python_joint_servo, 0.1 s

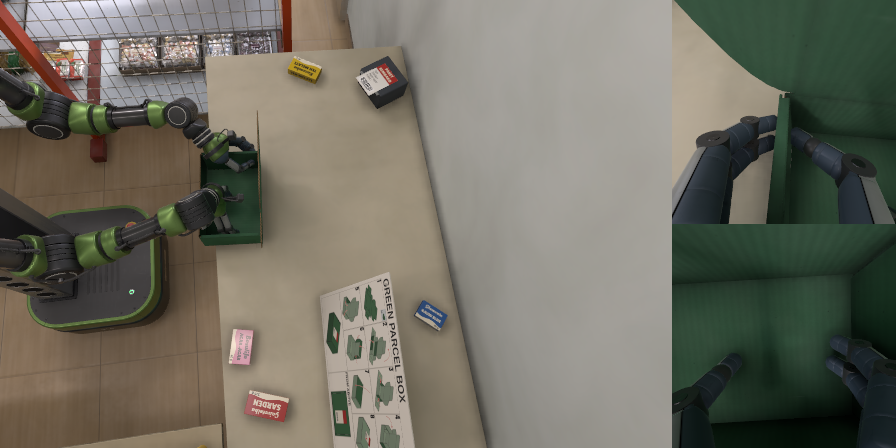R joints -12 16 88 34 -82 99, 615 -62 821, 27 -4 -96, -3 -100 3, 89, tips 0 -53 146, 12 55 146, -12 51 146. L joints -5 10 90 47 -59 63, 687 99 848, 76 -5 -65, -6 -100 0, 9, tips 0 13 142, 12 -13 145, -12 -13 145. Torso joints 596. Base. Camera 749 -535 2103, 12 30 -95, 99 -14 8
right.servo_j([-0.201, 0.284, 1.539, 0.596, -1.425, 1.735])
right.gripper.move(0.089)
right.move_thumb(0.000, -0.053, 0.146)
right.move_index(0.012, 0.055, 0.146)
right.move_middle(-0.012, 0.051, 0.146)
left.servo_j([-0.093, 0.168, 1.564, 0.817, -1.029, 1.101])
left.gripper.move(0.009)
left.move_thumb(0.000, 0.013, 0.142)
left.move_index(0.012, -0.013, 0.145)
left.move_middle(-0.012, -0.013, 0.145)
torso.move(0.596)
base.move(0.000, 0.000, 0.000)

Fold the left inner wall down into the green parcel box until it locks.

right.servo_j([-0.202, 0.282, 1.522, 0.594, -1.418, 1.731])
right.gripper.move(0.093)
right.move_thumb(0.000, -0.055, 0.145)
right.move_index(0.012, 0.054, 0.146)
right.move_middle(-0.012, 0.055, 0.147)
left.servo_j([-0.047, 0.174, 1.527, 0.966, -1.042, 1.053])
left.gripper.move(0.000)
left.move_thumb(0.000, -0.003, 0.135)
left.move_index(0.012, -0.001, 0.140)
left.move_middle(-0.012, 0.003, 0.137)
torso.move(0.595)
